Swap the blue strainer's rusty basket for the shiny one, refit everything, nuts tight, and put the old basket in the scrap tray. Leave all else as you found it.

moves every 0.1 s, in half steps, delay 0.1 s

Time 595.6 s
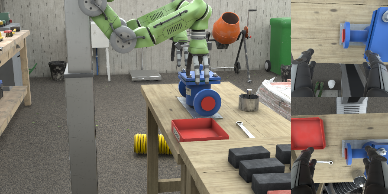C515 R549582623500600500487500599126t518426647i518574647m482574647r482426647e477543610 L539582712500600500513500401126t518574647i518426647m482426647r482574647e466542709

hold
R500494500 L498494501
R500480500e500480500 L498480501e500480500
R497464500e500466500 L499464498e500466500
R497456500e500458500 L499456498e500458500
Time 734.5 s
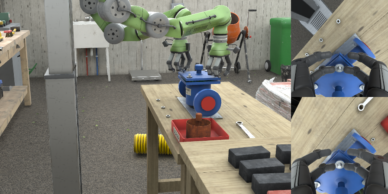C515 R577589656500600499436500423035t518474631i518525631m482518626r482483626e506531625 L538590686500600500560500580034t518525631i518475631m482483626r482517626e465547702

Rm500500501r500499502 Lm500499502r500500501
Rm500502502r500498502 Lm500498502r500502502
Rm500505503r500495503 Lm500496503r500503503
Rm500507503r500494502 Lm500494503r500506503
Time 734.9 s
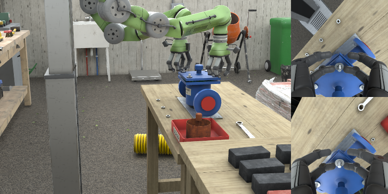C515 R577589656500600499436500423035t518474631i518525631m482518628r482482628e506531625 L538590686500600500560500580034t518525631i518475631m482482628r482518628e465547702

Rm500506502r500494502 Lm500494502r500506502
hold
Lr500503501
hold
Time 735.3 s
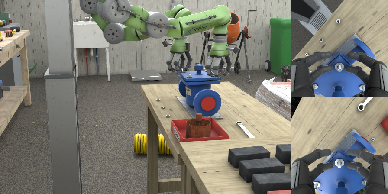C515 R577589656500600499436500423035t518474631i518525631m482525630r482475631e506531625 L538590686500600500560500580034t518525631i518475631m482475631r482525631e465547702

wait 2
R497478500 L499484498
R495460496500502500500t500505500i500497500m500497500r500503500 L497468500500502500500t500496500i500503500m500503500r500497500
R481454477500512500500t500504499i500497499m500498499r500503499 L488456494500512500500t500497499i500503499m500502499r500497499
R465464449500526500500t500506498i500494498m500494498r500506498 L474456487500524500500t500496499i500506498m500506498r500494498
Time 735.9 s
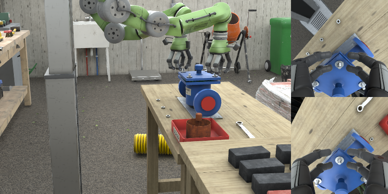C515 R576584655500600499435500424031t518477631i518524631m482524630r482476631e505530624 L538585686500600500562500579031t518523631i518476631m482476631r482524631e465544702

R450478428500538500500t500499500i500499500m500499500r500501500 L453472474500548500500t500501500i500501500m500501500r500499500
R440492415500544500500t500501499i500496499m500497499r500504499 L436492464500568500500t500499500i500504499m500504499r500496499
R439500409501546502500t500499501i500500501m500500501r500500501e464514476 L431508460500576500500t500500501i500500501m500500501r500500501e446486513
R440504410500548503500t500501500i500497500m500498500r500503500e436516461 L433522464500574500500t500499500i500503500m500502500r500498500e470490509
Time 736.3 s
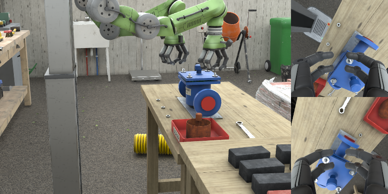C515 R566580640501600500417501444026t518479630i518520630m482520629r482480630e492533615 L527581680501600500587499549026t518522630i518480630m482480629r482520630e456541704

R441520412498546501500t500500501i500501501m500501501r500499501 L449546472500558500500i500499501m500499501r500501501e460510516
R444538417498544501500m500501501 L466570482500538500500
R454558430498538501500 L483580493498518501500
R461576444498530501500 L493582497
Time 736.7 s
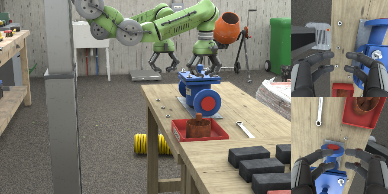C515 R554586622500600500403500474025t518479631i518520630m482521630r482480631e478539609 L518592675500600500599500514025t518521630i518480631m482480630r482520630e449545707

R474594462500520500500 L497584500
R486602480500510500500 L498584501
R493602493 L498578501
R496596498 L498570501
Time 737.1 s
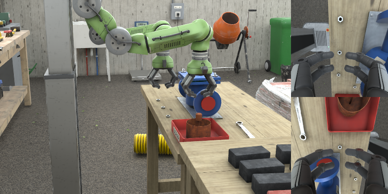C515 R550606615499600500401500486026t518479631i518521631m482521631r482479631e473546608 L517610674499600500599501513026t518521630i518479631m482479630r482520630e448550707

R498576501 L498554501
R498552501 L498536501
R498526501 L498516501
hold
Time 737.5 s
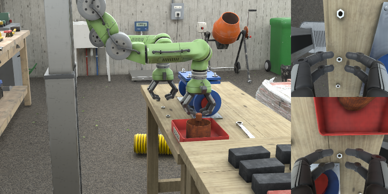C515 R550621615499600500401499486026t518479631i518521631m482521631r482479631e474549608 L518621675500600500599500513026t518521630i518479631m482479630r482520630e448551707

hold
hold
R497506500 L499508498502502499500
R497516500 L499516498
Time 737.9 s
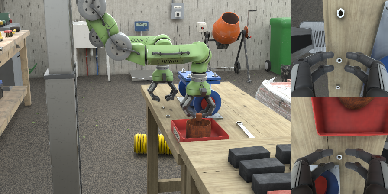C515 R550621615500600500401500486026t518479631i518521631m482521631r482479631e473549608 L518621675500600500599500513026t518521630i518479631m482479630r482520630e448551707

R500524500 L497524500
R500528500 L498528501
R498528501 L498528501
R497522500 L498522501
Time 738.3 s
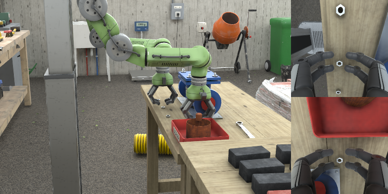C515 R550627615500600500401500486026t518479631i518521631m482521631r482479631e474550608 L518626674500600500599500513026t518521630i518479631m482479630r482520630e449552707

R497512500 L497514500
R497506500t500503500i500497500m500497500r500503500 L497506500t500497500i500503500m500502500r500497500
R498502501t500505500i500495500m500492500r500505500 Lt500491500i500505500m500508500r500495500
Rt500505500i500495500m500495500r500505500 L498502501t500495500i500505500m500505500
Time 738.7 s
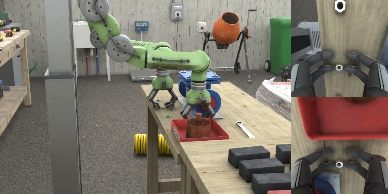C515 R550629615500600500401500486023t518481631i518520631m482520631r482481631e475551608 L518629674500600500599500513023t518520630i518481631m482480630r482519631e449553707

R498500501t500504500i500495500m500495500r500505500 L498502501t500497500i500505500m500505500r500495500
Ri500495500m500495500r500505500 Lt500499500i500505500m500505500r500495500
Rt500502500i500495500m500499500r500501500 Li500505500m500500501r500500501
Rt500503500 Lt500497501m500499500r500501500
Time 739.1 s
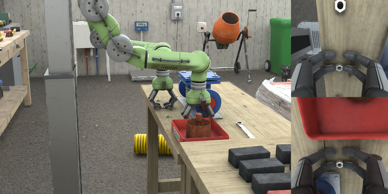C515 R550629615500600500401500486012t518485631i518514631m482515631r482485631e475551608 L518629674500600500599500513012t518514630i518487631m482485631r482515631e449553707

Rt500499500i500499500m500498499r500502499 Lt500501500i500501499m500502499r500498499
Rt500501498i500497497m500494497r500506497 Lt500499499i500503498m500506498r500494498
Rt500503497i500493495m500490495r500510495 Lt500498497i500506496m500509496r500491496
Rt500505497i500491495m500488494r500512494 Lt500495497i500509495m500512494r500488494
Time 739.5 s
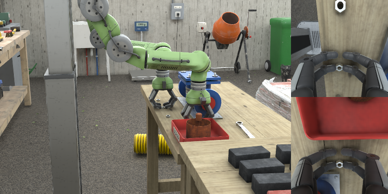C515 R550629615500600500401500486008t518487630i518510629m482514631r482485631e475551608 L518629675500600500599500513007t518513630i518490629m482486631r482515631e449553707

Ri500494497 Li500507496
Ri500497499 Li500504498
R499492498 L497490500i500501500
R499482498 L497474500t500503502i500496503m500505498r500495498
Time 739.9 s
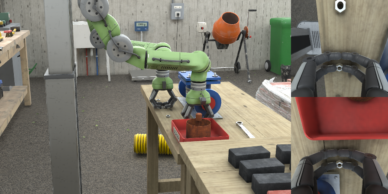C515 R549629615500600500401500486000t518490628i518504626m482514630r482486630e474551608 L518629675500600500599500513000t518510628i518496626m482486630r482514630e449552707

R498468501 L498452501t500504502i500494503m500503499r500497499
R498456501t500497501i500504502m500495498r500505498 L500426500t500503501i500496502m500505498r500495498
R498442501t500496502i500506503m500497499r500503499 L497406500t500498499i500502499m500509496r500491496
R498426501t500497501i500504502m500495498r500505498 L497394500t500496498i500506497m500511494r500489494
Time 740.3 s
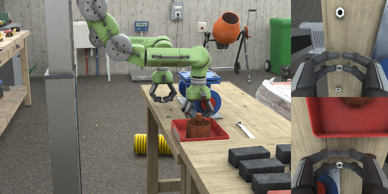C515 R550622615500600500401500486000t518489628i518506627m482514630r482485630e473549608 L518617675501600500599499513005t518513629i518492629m482486631r482515631e448550708

R497418502t500502499i500498499m500491495r500509495e497476500 L502390499t500496498r500489494e503490498
R497416502t500504498i500494497m500489494r500511494 L508390501501504502500i500503498
R497418509498506501500 L521394505501508502500
R497420519498512501500r500511495 L540402511501516502500t500503502i500496502m500505498r500495498
